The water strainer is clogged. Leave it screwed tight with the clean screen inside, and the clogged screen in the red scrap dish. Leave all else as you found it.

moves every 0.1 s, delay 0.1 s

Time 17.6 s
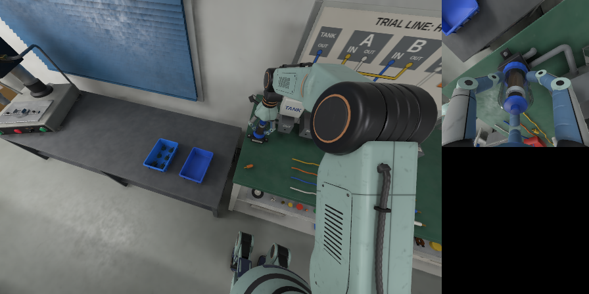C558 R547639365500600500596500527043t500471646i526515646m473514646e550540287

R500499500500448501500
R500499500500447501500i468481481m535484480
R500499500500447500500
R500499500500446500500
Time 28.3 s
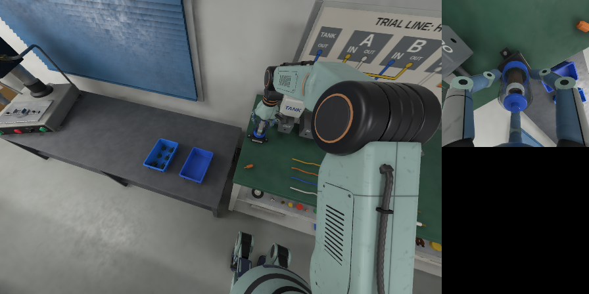C558 R547638366500600500400500507058t500463646i532518647m468519646e550539286

R500501500500556501500
R500500500500555501500
R500499500500555500500
R500500500500556500500
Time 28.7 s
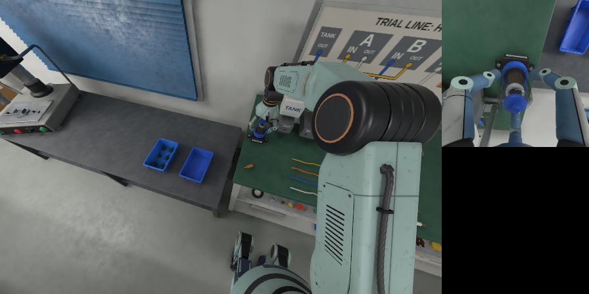C558 R547638366500600500432500573058t500463646i532518647m468519646e550539286

R500500500500556500500
R501500500499556500500
R500500500500556500500
R500500500500555500500
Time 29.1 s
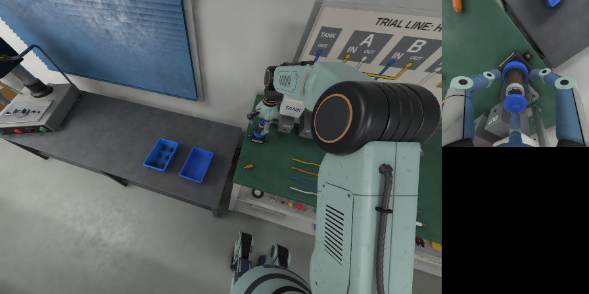C558 R547638366500600500520500598058t500463646i532518647m468519646e550540286

R500500499500555500500
R500500500500556500500
R500500500500557500500
R500500500500555500500
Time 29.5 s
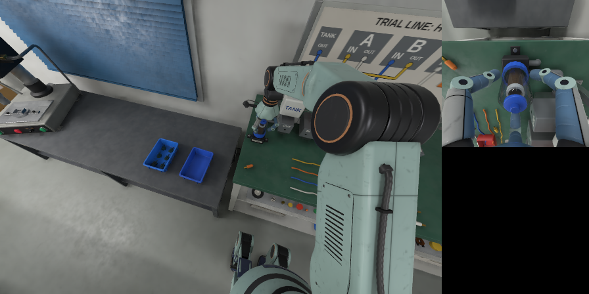C558 R547638366500600500581500559058t500463646i532518647m468519646e550540286

R500500500500555500500
R500500500501554500500
R500500500501546500500
R500500500500536500500
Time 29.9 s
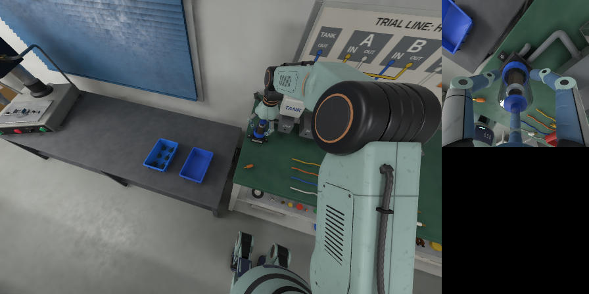C558 R547638366500600500598500482058t500463646i532518647m468519646e550539286

R500500500500521500500
R500500500500507500500
hold
hold
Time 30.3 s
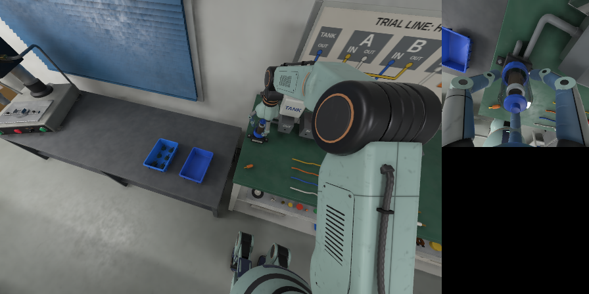C558 R547638366500600500590500457058t500463646i532518647m468519646e550539286

hold
hold
R500501500
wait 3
Rt500504500i496498500m504498500
hold
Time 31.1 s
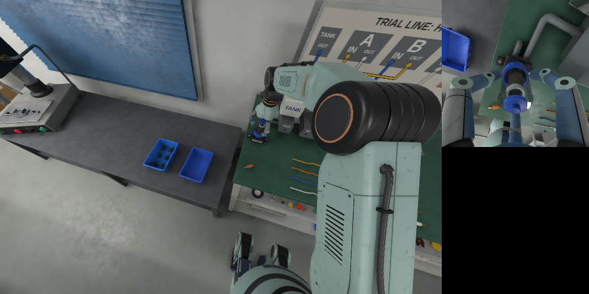C558 R547638366500600500590500457058t500463646i532518647m468519646e550539286

R500500500500499500500t500504500i496497500m504497500
R500500500500497500500t500504500i496497500m504497500
R500500500500490500500t500504500i496497500m504498500
R500500500500480500500t500504500i499500500m501500500
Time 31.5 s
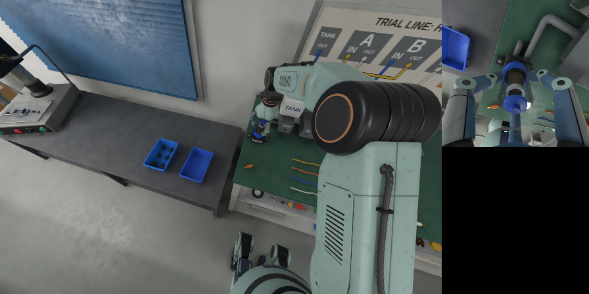C558 R547638366500600500592500461048t500468646i527516647m472516647e550539286

R500500500500465500500t500504499i493496498m507497498
R500500500500453500500t500515495i480488491m520489492
R500500500500448500500t500524489i469481482m531483483
R500500500500447500500t500526488i468480480m533482481
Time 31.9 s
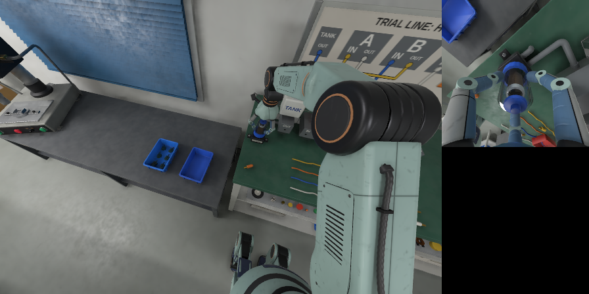C558 R547638366500600500599500517044t500470646i525515646m473515646e550539286

R500499500500448500500
R500499500500447500500i469481481
R500499500500447500500t500524489
R500499500500447500500
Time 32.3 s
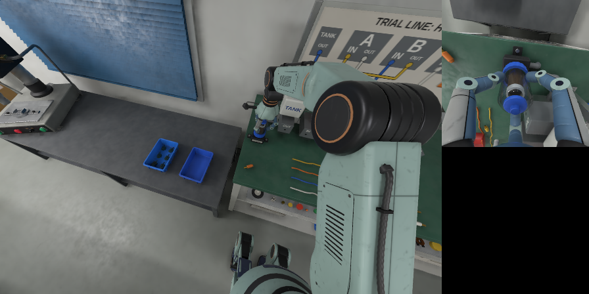C558 R547638365500600500557500582043t500471646i525515646m474515646e550539286

R500499500500447500500
R500499500500447500500
R500499500500447500500
R500499500500447500500
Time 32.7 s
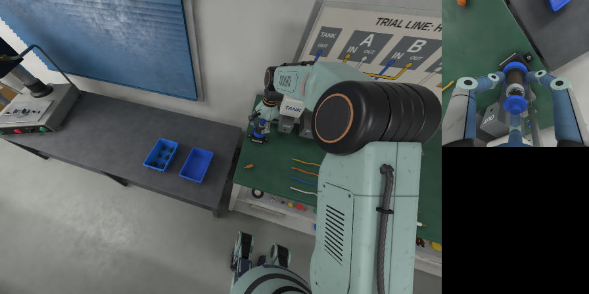C558 R547638365500600500471500596043t500471646i525515646m474515646e550539286

R500499500500447500500
R500499500500447500500
R500499500500447500500
R500499500500447500500
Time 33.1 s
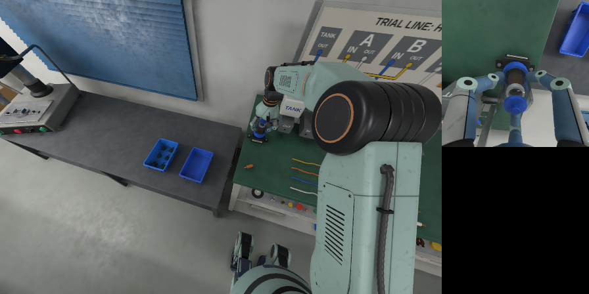C558 R547638365500600500416500554043t500471646i525515646m474515646e550539286

R500499500500447500500
R500499500500447500500
R499499500500448500500
R499499500500447500500
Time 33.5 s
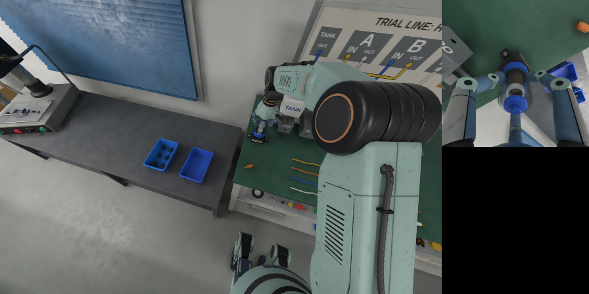C558 R547638365500600500403500477043t500471646i525515646m474515646e550539286

R499499500500447500500
R500498500500449500500
R500497500500455500500
R500496500500464500500
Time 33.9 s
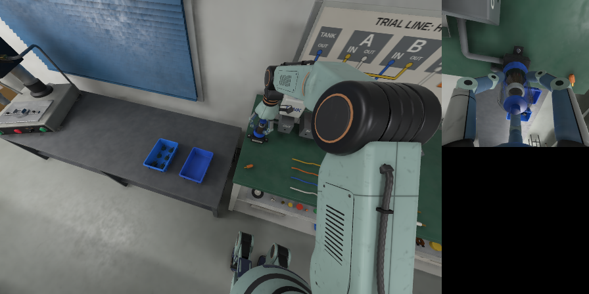C558 R547637366500600500447500415043t500471646i525515646m475515646e550539286

R500498500500480500500
R500500500500493500500
hold
hold
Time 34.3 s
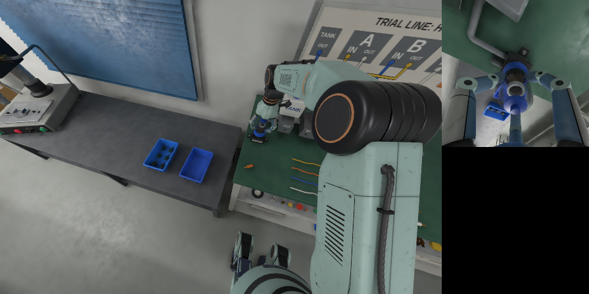C558 R547637366500600500470500404043t500471646i525515646m475515646e550539286

R500487500500513500500m531481481
R500473500500526501500
R500462499500536501500
R500457498500543500500
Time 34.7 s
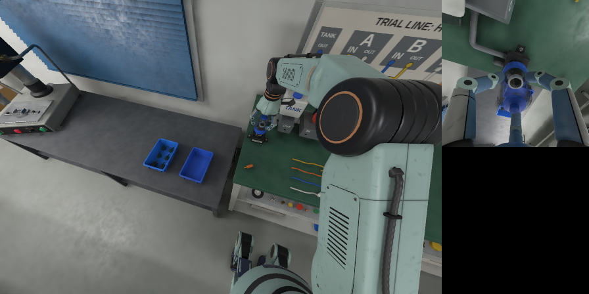C558 R547627366499600500440500420042t500470646i524513645m475517646e550536283

R501459494500546500500t500525488i471484483m530478481
R501466487499548500500
R502480473499548500500t500526488i472486484m528476481
R503492460499548500500
